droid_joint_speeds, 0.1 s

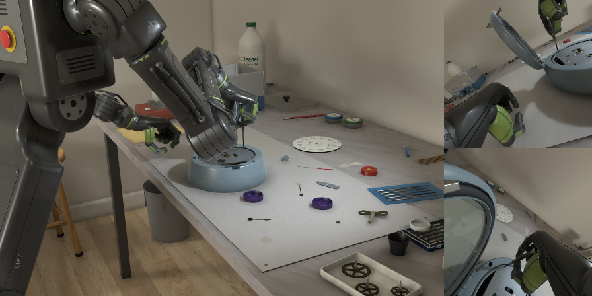R joints 28 16 -42 103 -10 -101 69, 503 -152 118, 6 -6 -100, 83 -55 8, 0, tips 18 36 106, 19 54 108, 7 45 62, -10 43 55, -22 42 50. L joints 44 43 -92 103 -17 -37 98, 449 78 26, 22 -29 -93, -91 29 -31, 3, tips 17 -34 107, 18 -60 107, 6 -43 74, -10 -40 66, -21 -39 59. Torso joints 472. Base. Camera -620 -997 554, 73 60 -33, 62 -78 -4

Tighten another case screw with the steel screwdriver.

[-0.06, 0.39, 0.05, 0.33, 0.56, 0.57, -0.66, 1.00, 0.000, 0.000, 0.000, 0.000, 0.000, 0.000, 0.000, 0.000, 0.000, 0.000, 0.000, 0.000, 0.000, 0.000, 0.000, 0.00, 0.00, 0.00, 0.01, 0.00, -0.01, 0.00, 0.97, 0.000, 0.000, 0.000, 0.000, 0.000, 0.000, 0.000, 0.000, 0.000, 0.000, 0.000, 0.000, 0.000, 0.000, 0.000, 0.000, 0.000, 0.000, 0.00]
